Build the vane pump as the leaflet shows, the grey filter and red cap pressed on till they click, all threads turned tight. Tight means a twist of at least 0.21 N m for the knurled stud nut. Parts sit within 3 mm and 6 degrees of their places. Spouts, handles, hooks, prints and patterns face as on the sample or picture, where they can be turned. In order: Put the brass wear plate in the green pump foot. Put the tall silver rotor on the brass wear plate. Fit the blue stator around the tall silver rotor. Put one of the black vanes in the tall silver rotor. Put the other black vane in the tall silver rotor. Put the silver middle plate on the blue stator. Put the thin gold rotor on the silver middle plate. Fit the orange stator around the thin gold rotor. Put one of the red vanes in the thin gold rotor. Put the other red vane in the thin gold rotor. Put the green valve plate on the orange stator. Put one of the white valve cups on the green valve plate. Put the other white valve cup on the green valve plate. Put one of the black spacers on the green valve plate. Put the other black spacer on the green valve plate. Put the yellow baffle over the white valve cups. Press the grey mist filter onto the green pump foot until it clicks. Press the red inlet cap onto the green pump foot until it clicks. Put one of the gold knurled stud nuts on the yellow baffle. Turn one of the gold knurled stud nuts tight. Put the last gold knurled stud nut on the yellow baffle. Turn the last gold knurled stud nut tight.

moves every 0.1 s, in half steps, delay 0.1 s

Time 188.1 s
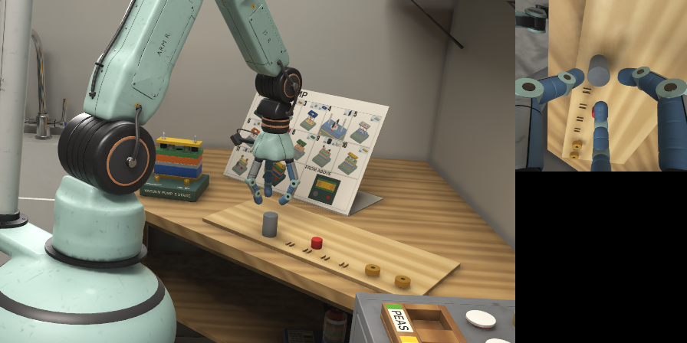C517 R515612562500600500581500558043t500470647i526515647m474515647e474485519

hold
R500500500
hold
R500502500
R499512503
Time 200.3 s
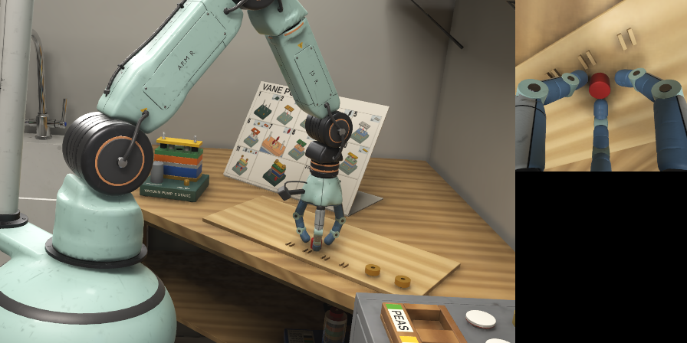C517 R540628549500600500511500599037t500474647i523514648m476513648e494496522

hold
Ri495497500m505497500
Rt500505500i495498500m505497500
Rt500504500i495498500m505497500
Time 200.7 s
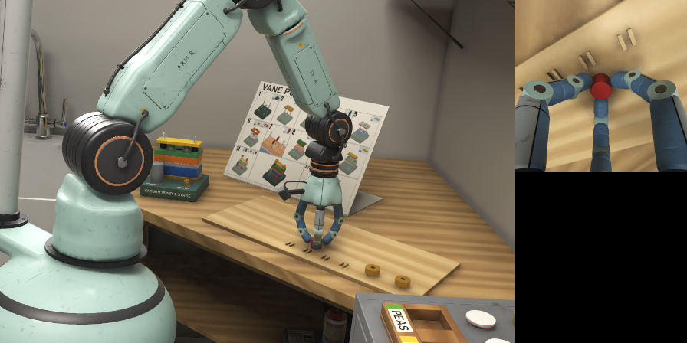C517 R540628549500600500511500599025t500481646i518510647m481511647e494496522

Rt500505500i495497499m505497499
Rt500505498i493496497m507496497
Rt500514492i481489488m519489488
Rt500523486i471483478m529483478
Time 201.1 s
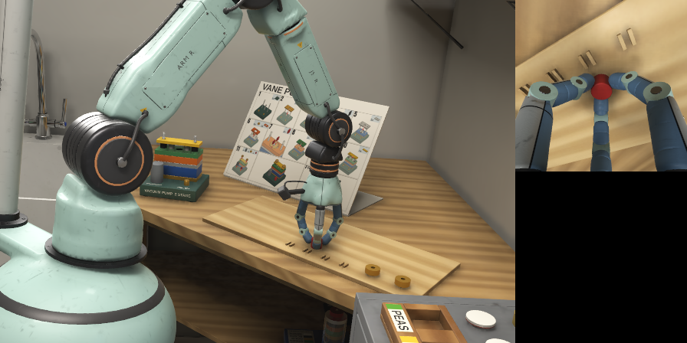C517 R540628549500600500511500599019t500483647i516509647m484509647e494496522

Rt500525484i469482475m531482475
R498488501t500524485i470482477m530482477
R498468501
R486450512500498500500m529482478
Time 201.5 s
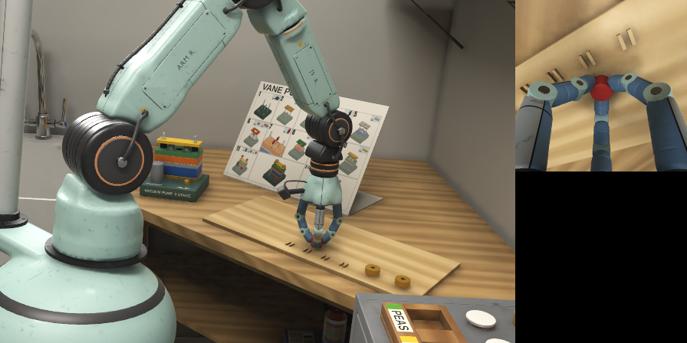C517 R540626549500600500511500599016t500485645i514509646m486509646e492495521

R466440532
R444444553500498500500
R425456568500496500500i471481478
R416470579
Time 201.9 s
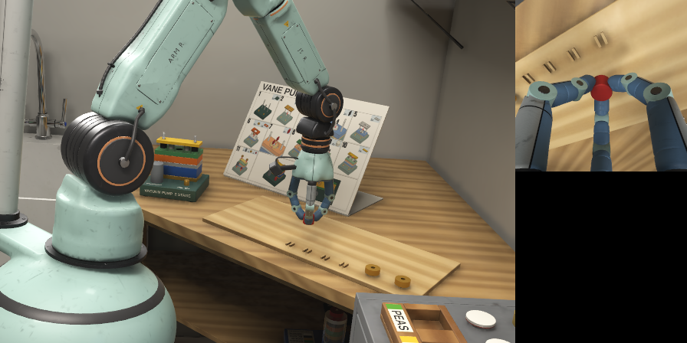C517 R531614557500600500510500600016t500485645i513509646m486509646e481488521

R412478584503496501500
R411484582503496501500
R409490583503496501500
R409494583501496502500
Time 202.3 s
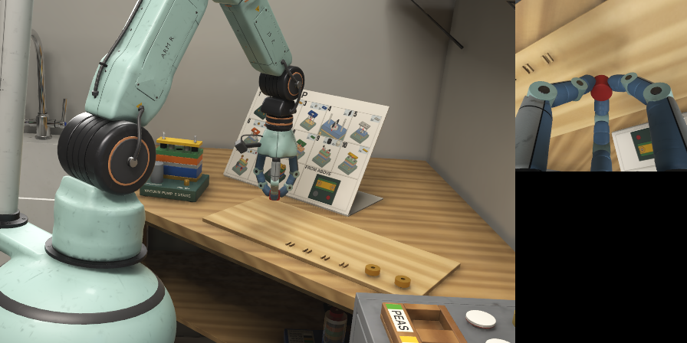C517 R512609574501600501507499600016t500485645i514509646m486509646e472486525

R410498585502496503500m529481478
R412500584504496502500i472480478
R409500583503496501500
R409502583503496501500
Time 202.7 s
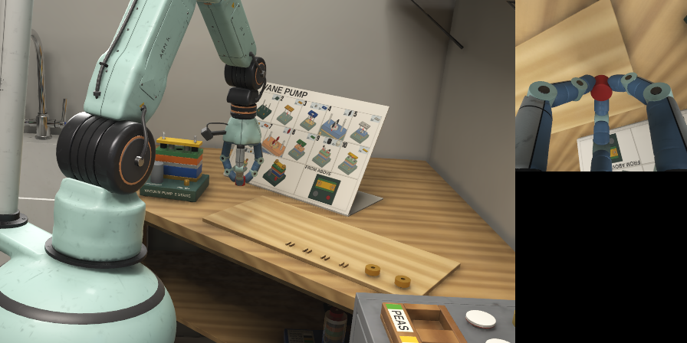C517 R494609590501600502504498600016t500485646i514509646m486509646e467488530

R409504583503496501500
R412506584501496502500
R416506579501496502500
R430506564503496501500
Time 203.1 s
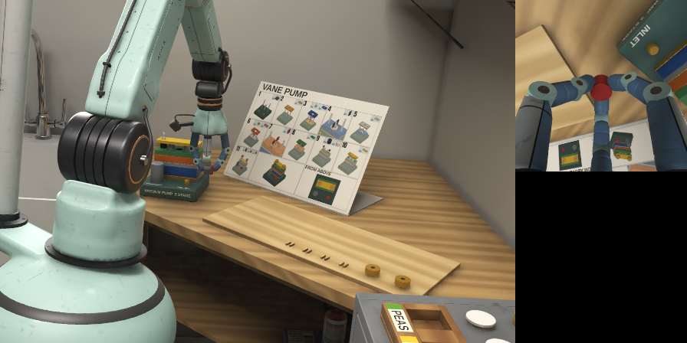C517 R474609608501600502501498600016t500484646i514508646m486509646e461492540

R449504546
R474504525
R490502510
R498500501501500502500
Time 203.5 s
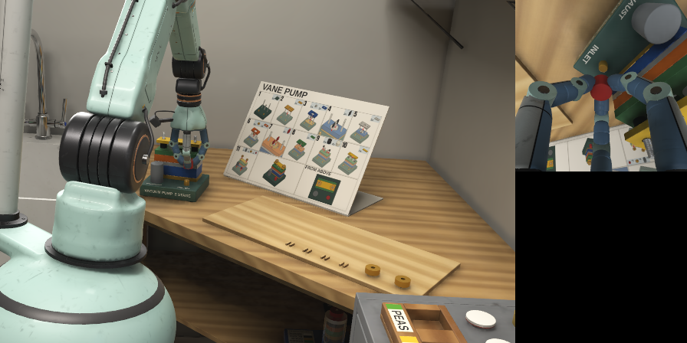C517 R462611618502600503500497600016t500484646i514508646m486509646e457496546

Rm527481478
hold
R500508500
R500520500
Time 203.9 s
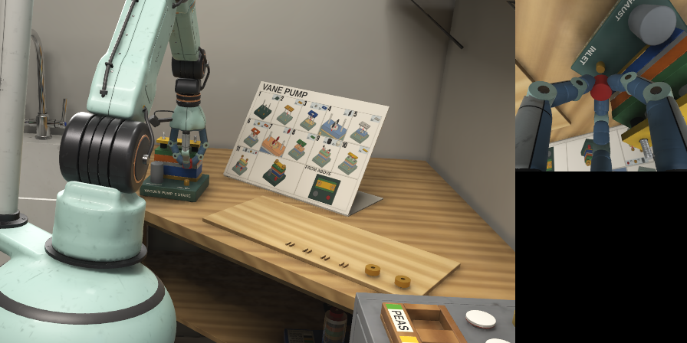C517 R462610618501600503500497600016t500484646i514508646m486508646e457496546

R500530500
R500536500
R500532500
R500522500
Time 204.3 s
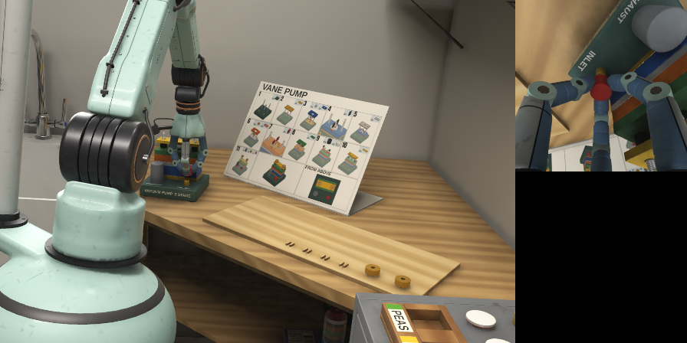C517 R462617618501600503500497600016t500484646i514508646m486508646e457499550

R500512500
hold
hold
hold
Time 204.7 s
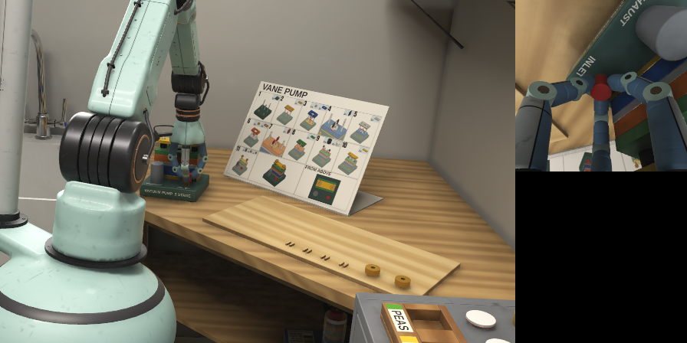C517 R462620618501600503500497600016t500484646i514508646m486508646e457500550

R500510500
R500520500
R500524500
R501522497i472480478m527480479
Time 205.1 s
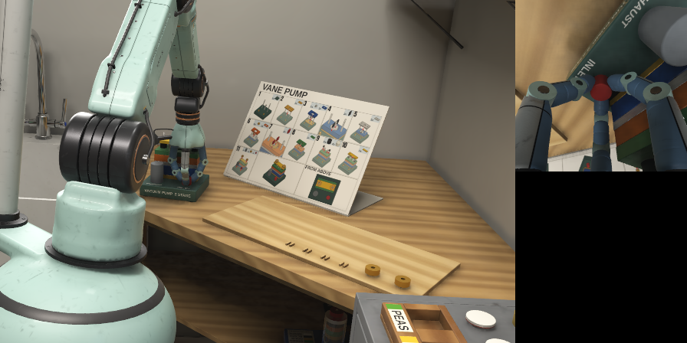C517 R462622618501600503500497600016t500484646i514508646m486508645e457501551

R501526497
R499532498i470483477m529483478
R501532497
hold
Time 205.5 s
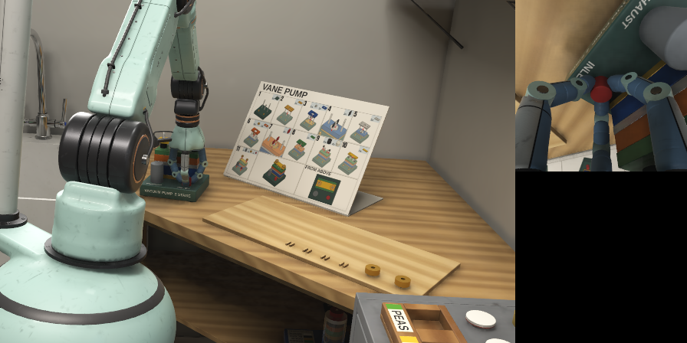C517 R462623618501600504500496600015t500485644i513510645m487510645e457502552

hold
hold
R500518500
R500510500
R502502499
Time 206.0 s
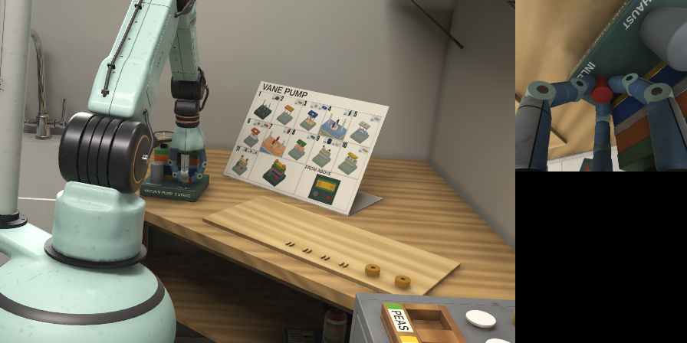C517 R462623618501600504500496600015t500485644i513510645m487510645e457502552

R502496499
R502496499
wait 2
Rt500512494i484490491m516490491
Rt500499500i499500500m501500500
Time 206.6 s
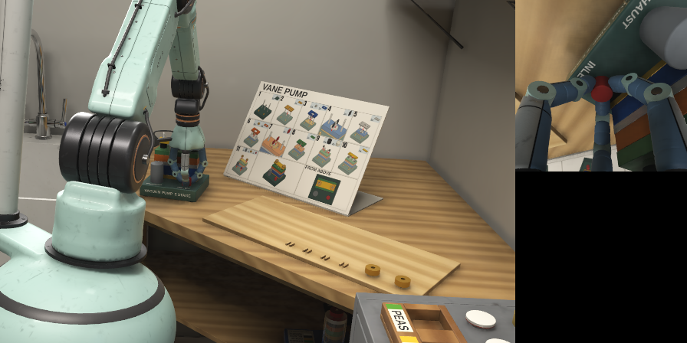C517 R462623618501600503500497600016t500485645i513510645m487510645e457501552

Rt500498500i502501500m498501500
Rt500496500i503502500m497502500
R500498500i502501499
hold
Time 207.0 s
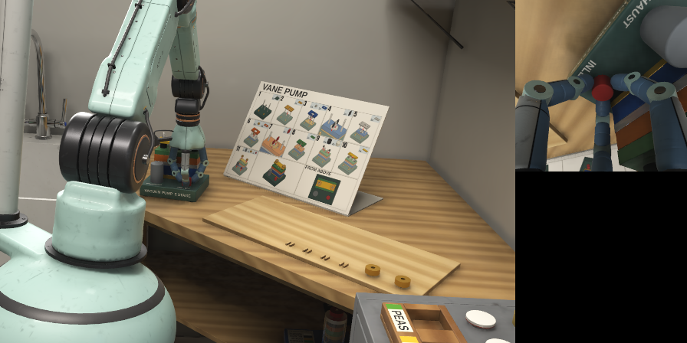C517 R462622618501600503500497600024t500481645i517512646m484512646e458501552

hold
Rt500498500i502500500m497500500
R501490497t500497501i503500501
R504470495500498500500t500497501m497500500
R519458482500496500500
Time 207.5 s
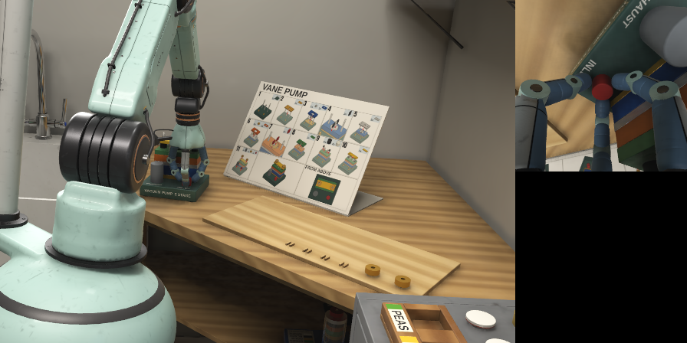C517 R462621618501600503500497600027t500479645i518512646m482512646e457501551

R544456458500490500500t500498501
R567462435500486500500i501500500m499500500
R583470419497482499500
R594476410497480499500
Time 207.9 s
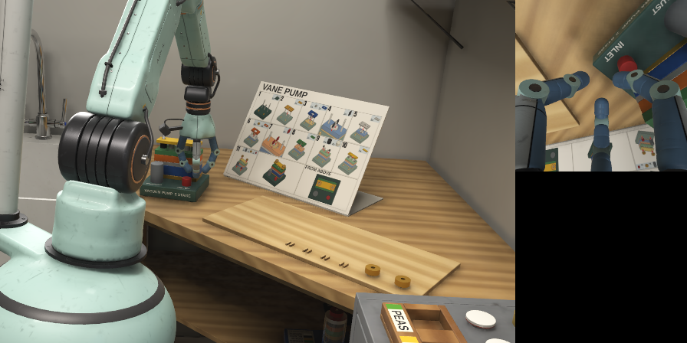C517 R471613610501600504493496600030t500476646i520512646m480512646e460493542

R596480406499480498500
R594484407499480498500
R595488409496480498500
R597492408496478498500
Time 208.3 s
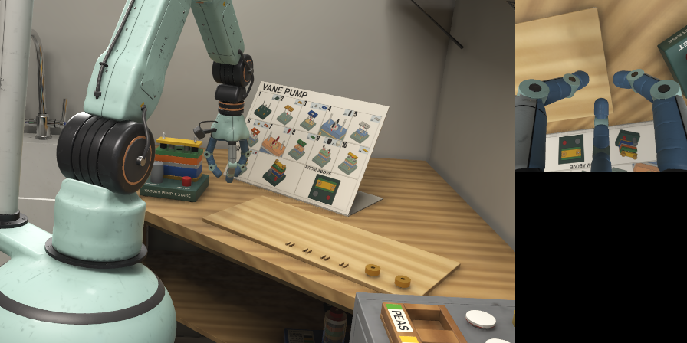C517 R492608590500600504478496597031t500476647i520512646m480512646e466487529

R595494409496478498500
R597496408497480499500
R597498408497480499500
R597500408498480497500
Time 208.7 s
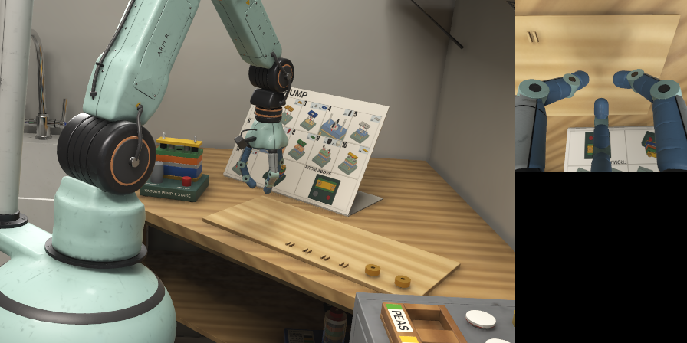C517 R513606571499600503463497593031t500476647i520512646m480512646e472484520

R597502408498480497500
R597506408496480498500
R599510407496480498500
R599514407496478498500
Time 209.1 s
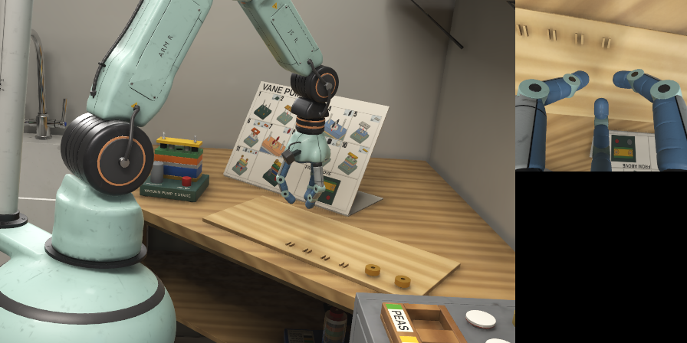C517 R534607551500600502449498586031t500476647i520512646m480512646e480485515

R597518408497478499500
R594526410497480499500
R590538415496482498500
R572546432498486497500
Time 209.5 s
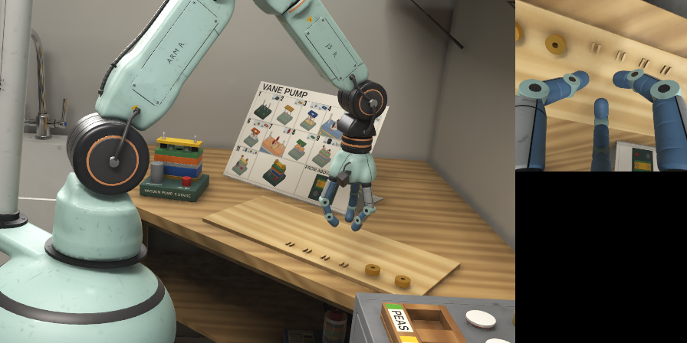C517 R557611529499600501435499576031t500476647i520512646m480512646e496493510

R542546459499492498500
R521534481499496498500
R507516496
hold
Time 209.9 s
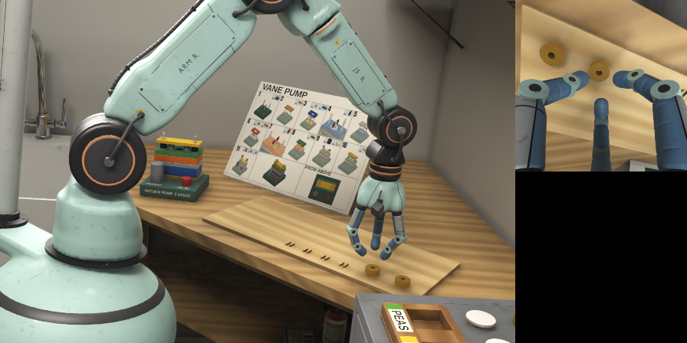C517 R565619522499600501431499572031t500476647i520512646m480512646e503498508

hold
hold
R502514499t500496500i503502500m496502500
R502526499
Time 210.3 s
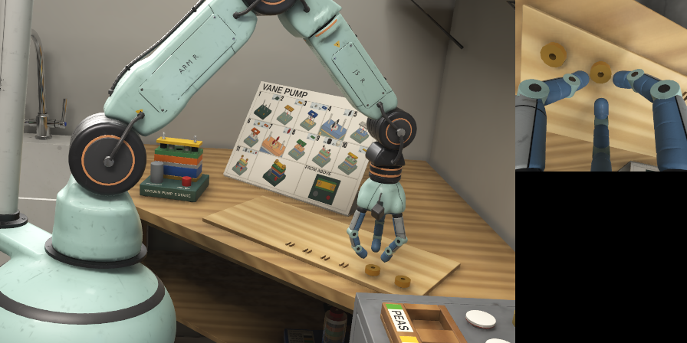C517 R565620521500600500430500572031t500476647i520512646m480512646e503498509

R500530500t500497500
R500528500
R500526500i501500500
R500522500
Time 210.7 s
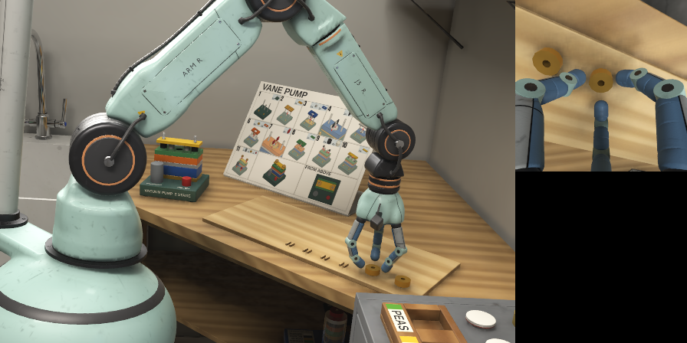C517 R566626521500600500430500572039t500472647i523514646m476514646e506501509

hold
R500504500
R500500500
hold
Rt500505500i496498500m503498500
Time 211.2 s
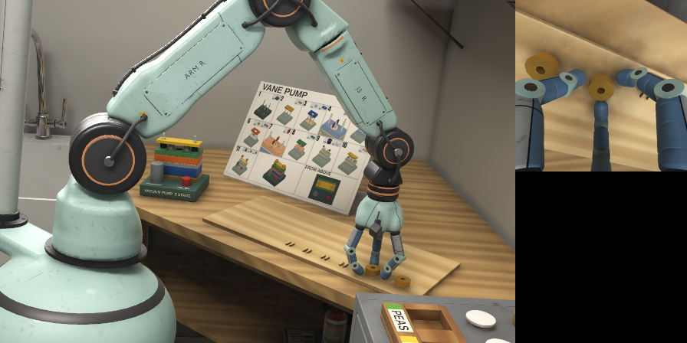C517 R566629521500600500430500572039t500472647i524514647m476514646e507502510

hold
Rt500505500i496498500m503498500
Rt500505500i496498500m504498500
Rt500505500i496498500
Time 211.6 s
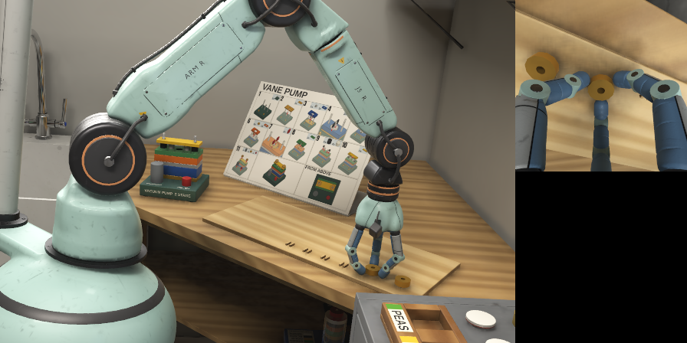C517 R566629521500600500430500572031t500477647i520512647m479512646e507502510

Rt500505500i496498500m504498500
Rt500501500i498499500m504498500
Rt500504498i495497497m504497498
Rt500510495i487492493m512493494
Rt500515493i482489490m517490491
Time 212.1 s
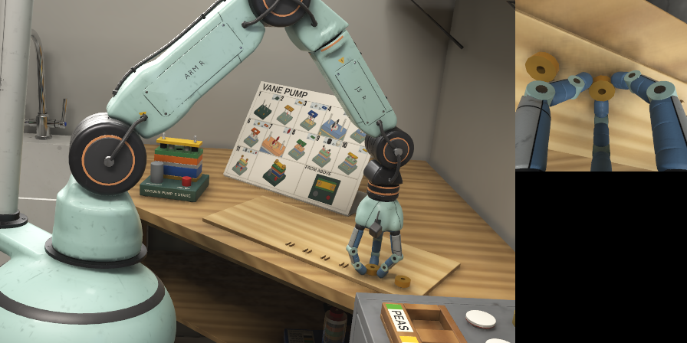C517 R566629521500600500430500572025t500480647i518511647m481511647e507502510

R500496500t500512495i486492493m514492493
R498476501500498500500t500511495
R493456507500496500500
R476440528500486500500
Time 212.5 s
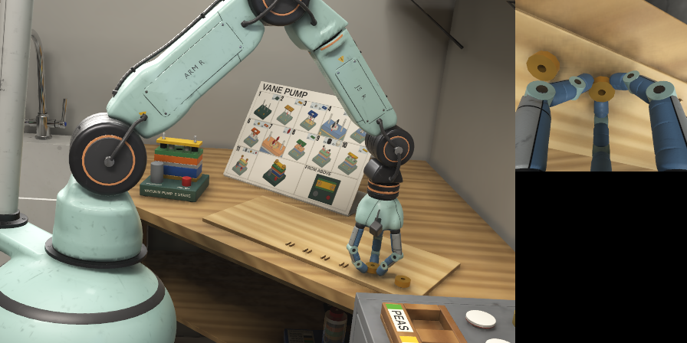C517 R565625522500600500430500571022t500482646i517510646m482511646e504499509

R455434552500476500500i486492493
R437438571498466501500t500513494i484491491m517490491
R427448585498458501500t500515493i482490490m519489489
R422456592500456500500t500515492i481490489
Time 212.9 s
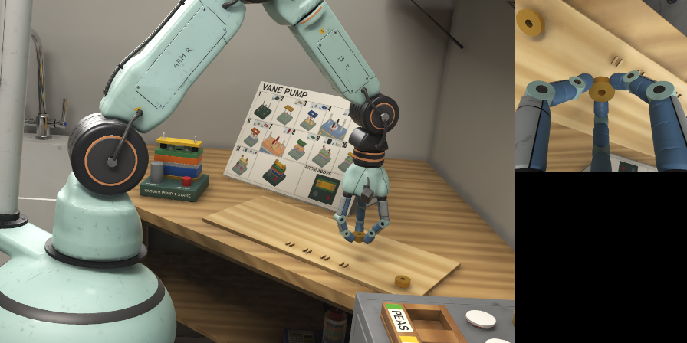C517 R556613531500600500419500559022t500482646i516510646m482511646e494492512

R420462593501456502500
R420466593501454502500
R417470595499454503500
R418472597501454502500
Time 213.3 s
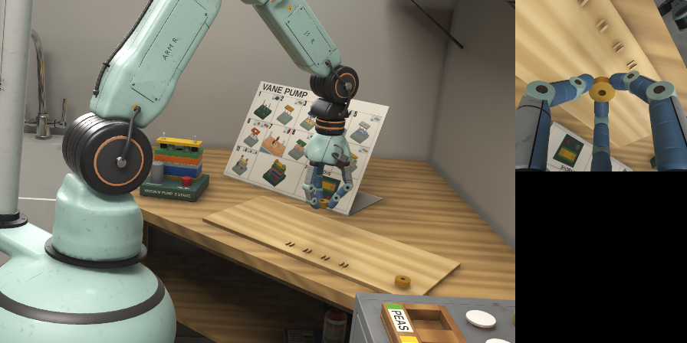C517 R537604554501600500403501524022t500483646i516510646m482511646e479486517

R418472597501454502500
R418474597501454502500
R418476597501454502500
R418478597501454502500
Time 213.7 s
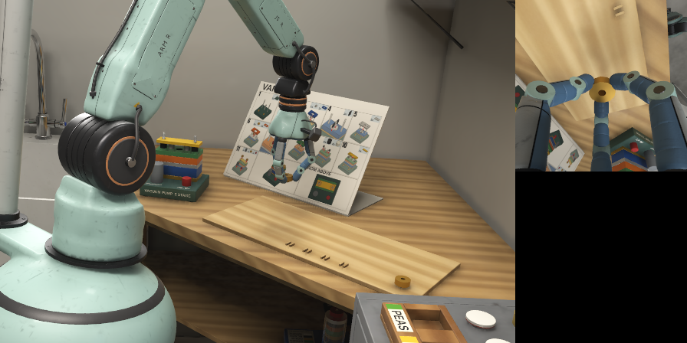C517 R518598574500600499401500489022t500483646i516510646m482511646e471484521

R418480597501454502500
R418480597501454502500
R418482597501452502500
R420482595501454502500
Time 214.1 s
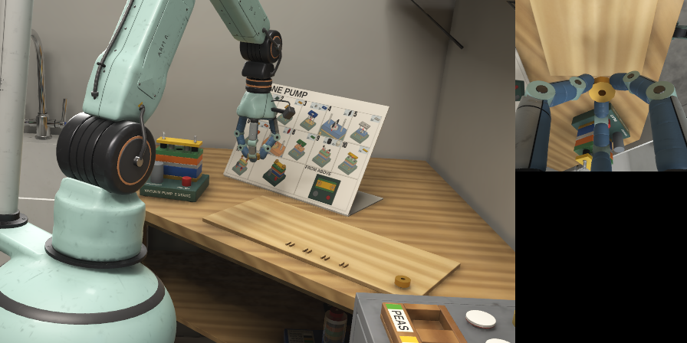C517 R500593595500600499411500455022t500483646i516510646m482511646e466486529

R418482597501454502500t500514493m520488488
R418484597500454500500
R418484597500454500500
R420486593501456502500
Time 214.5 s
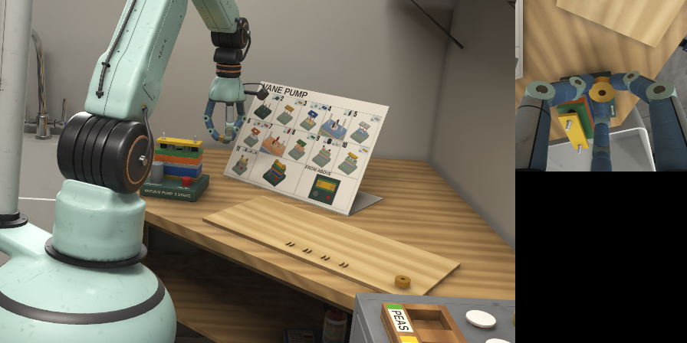C517 R484590613501600499429500430022t500483646i516510646m482511646e463490537

R426488584501458502500
R443490565501468502500
R461494546501478502500
R481496522
